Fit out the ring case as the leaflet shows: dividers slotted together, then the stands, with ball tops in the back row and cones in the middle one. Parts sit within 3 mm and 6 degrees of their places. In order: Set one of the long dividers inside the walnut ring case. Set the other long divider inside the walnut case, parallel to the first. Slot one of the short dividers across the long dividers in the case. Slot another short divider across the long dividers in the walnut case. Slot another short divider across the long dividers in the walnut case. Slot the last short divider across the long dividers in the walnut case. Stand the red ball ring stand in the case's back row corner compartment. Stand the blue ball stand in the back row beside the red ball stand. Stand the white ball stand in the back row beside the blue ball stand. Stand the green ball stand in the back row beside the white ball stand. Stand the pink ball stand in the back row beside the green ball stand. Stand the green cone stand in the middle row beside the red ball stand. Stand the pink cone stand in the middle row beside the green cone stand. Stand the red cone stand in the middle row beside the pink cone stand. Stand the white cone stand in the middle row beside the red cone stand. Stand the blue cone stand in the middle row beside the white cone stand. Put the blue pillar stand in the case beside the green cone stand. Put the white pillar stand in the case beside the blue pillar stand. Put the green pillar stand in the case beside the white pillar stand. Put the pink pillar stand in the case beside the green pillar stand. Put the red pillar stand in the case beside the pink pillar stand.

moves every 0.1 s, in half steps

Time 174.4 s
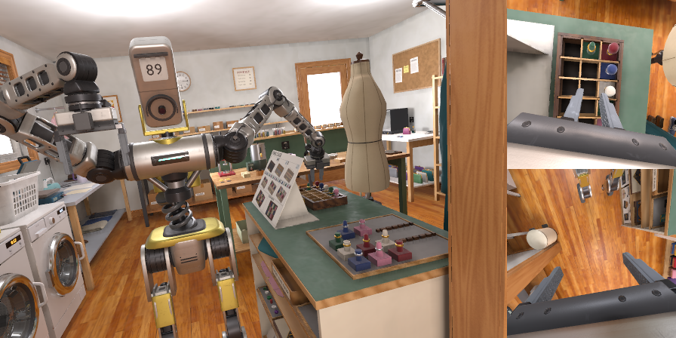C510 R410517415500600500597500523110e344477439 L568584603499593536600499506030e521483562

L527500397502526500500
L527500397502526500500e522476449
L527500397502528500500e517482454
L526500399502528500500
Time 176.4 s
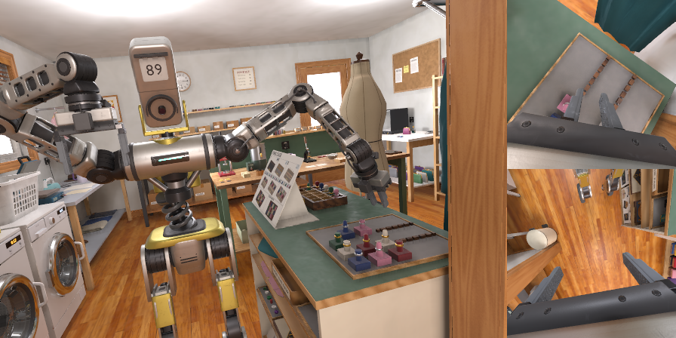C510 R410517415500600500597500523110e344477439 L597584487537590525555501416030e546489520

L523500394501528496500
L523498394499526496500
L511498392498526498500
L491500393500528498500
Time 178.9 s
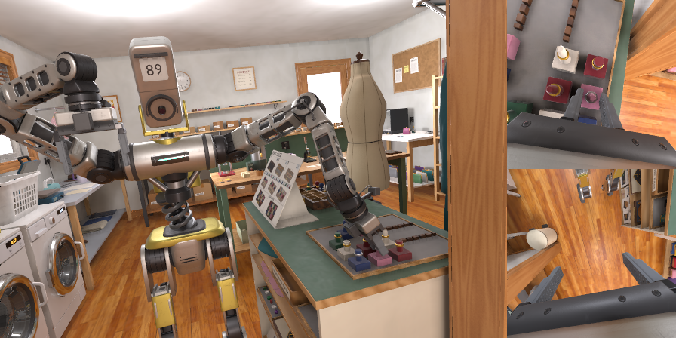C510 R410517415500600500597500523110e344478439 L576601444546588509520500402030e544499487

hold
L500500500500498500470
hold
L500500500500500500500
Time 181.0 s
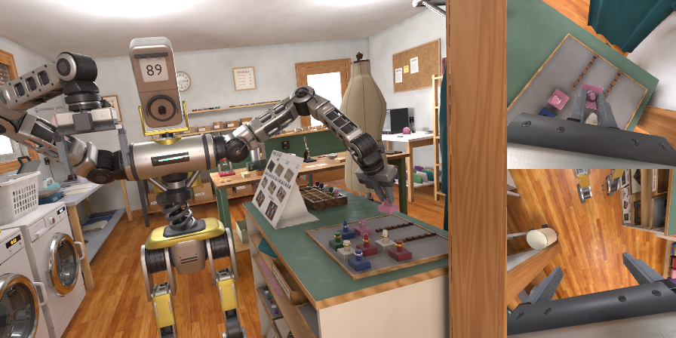C510 R410517415500600500597500523110e344478439 L598578484539588526558499418019e546490521

L473498605502470500500
L473498605502468500500
L473498605500468500500
L473500605500470500500
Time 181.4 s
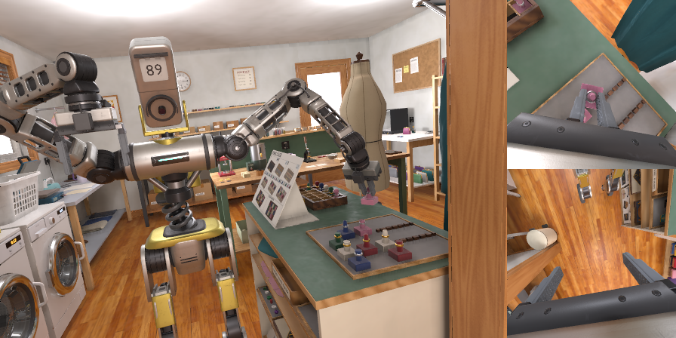C510 R410517415500600500597500523110e344478439 L593578507531588535575499434019e540482529

L473500605502470500500
L473498603502470500500
L473498603500470500500
L473500603500470500500
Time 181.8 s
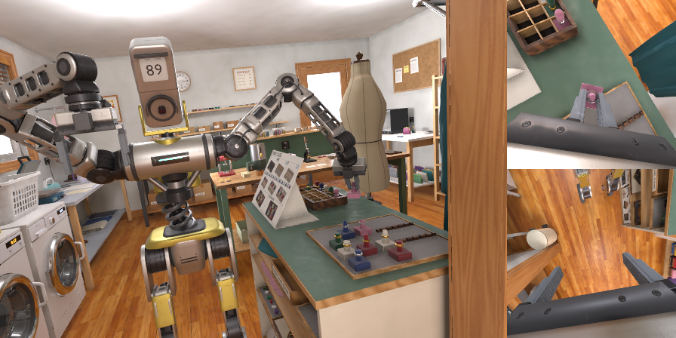C510 R410517415500600500597500523110e344478439 L587578530523588541588499453019e534476535

L471500603500470500500
L473498603500472500500
L474498601502472502500
L474500601502470502500
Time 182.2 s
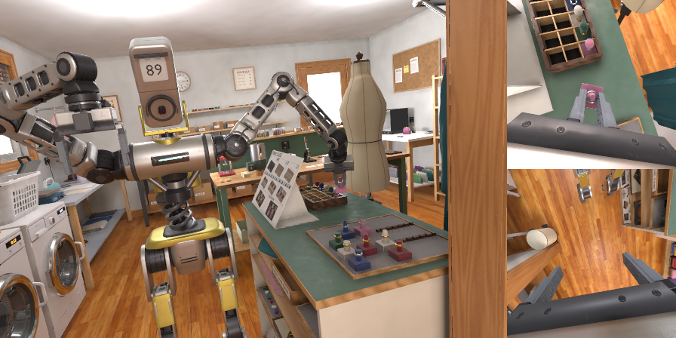C510 R410517415500600500597500523110e344478439 L581578553512588545597500474019e530474541

L474500601500470500500e485504532
L471500603500470498500e484506536
L471498603502470500500e488510535
L474498601502472500500
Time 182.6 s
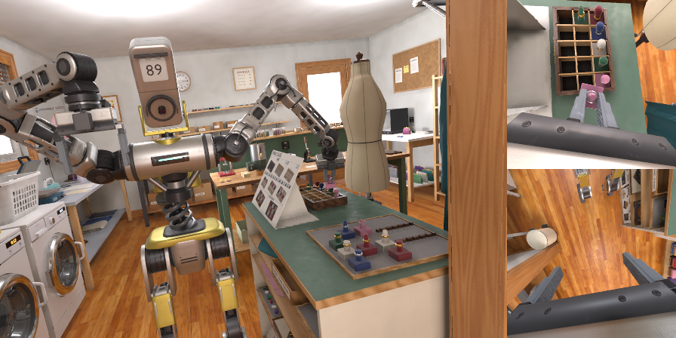C510 R410517415500600500597500523110e344478439 L575578576501588547600500497019e526475548

L474500599500472500500
L474500601500474500500
L474500601500478500500e487524543
L474504599502482500500e485528546
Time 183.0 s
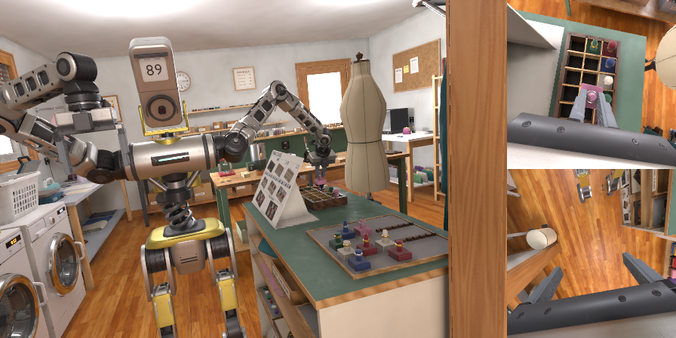C510 R410517415500600500597500523110e344478439 L569578599492589546599500517019e524480557

L476510597502488500500
L480530588
L483550570500498500500
L492552539
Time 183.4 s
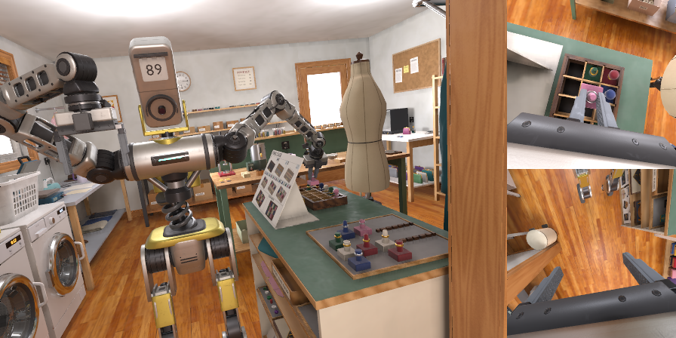C510 R410517415500600500597500523110e344478439 L564585618489588545597500523019e523489566

L500544512
L500524500
hold
L500500500
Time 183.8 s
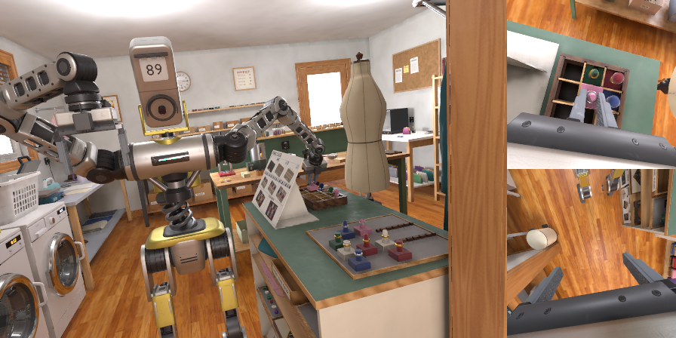C510 R410517415500600500597500523110e344477439 L564591620489588546597500523019e525493567

hold
hold
hold
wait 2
L500502498
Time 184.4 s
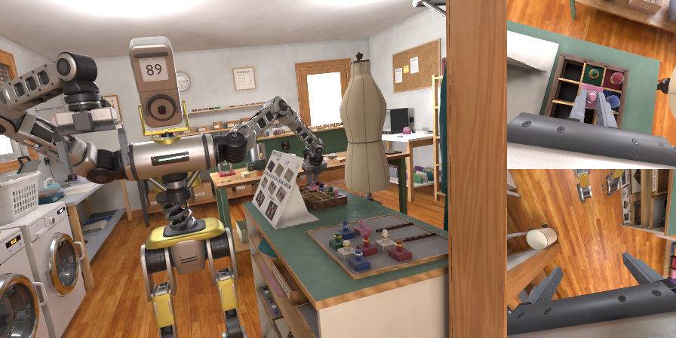C510 R410517415500600500597500523110e344477439 L564591620489588546597500523019e525493567

L501506496496498499500
L498510498
L498510500
L500510498
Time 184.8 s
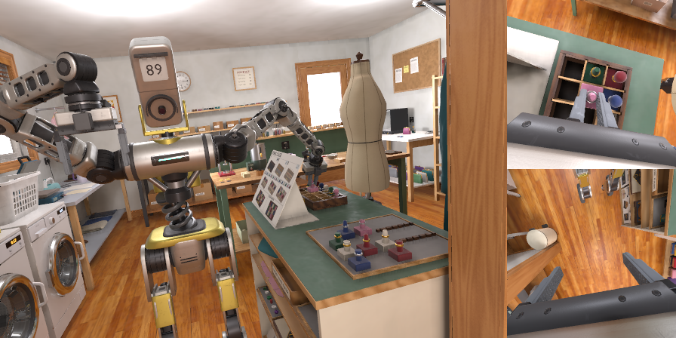C510 R410517415500600500597500523110e344477439 L564593619489589544597500524019e525495568

L502510500
L500510502
L500512500
L500512498
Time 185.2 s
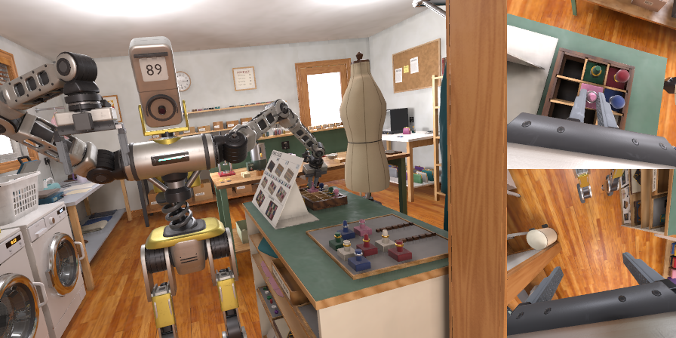C510 R410517415500600500597500523110e344477439 L564595620489589544597500524019e526496568

L500510500
L500510500
L500510500
L500510500
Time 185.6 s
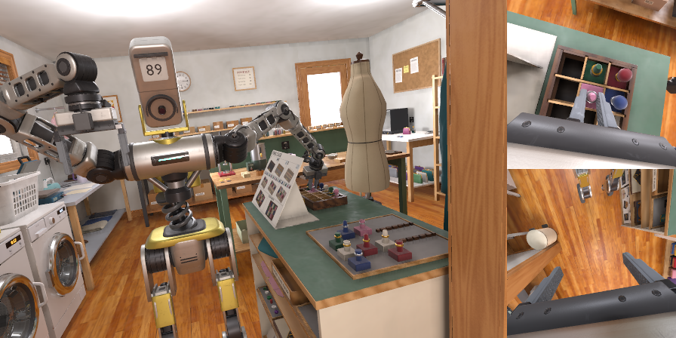C510 R410517415500600500597500523110e344477439 L564598620489589544597500524019e526498568

L500510500
L500510500
L500508500
L500504500e497506506
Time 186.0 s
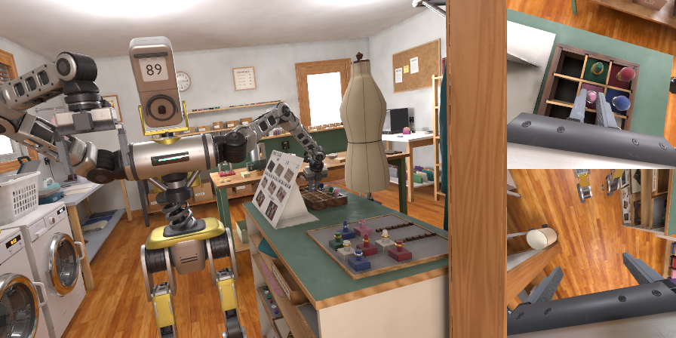C510 R410517415500600500597500523110e344477439 L564599620489589544597500524019e527499568

hold
hold
hold
L500504500498500500511
hold
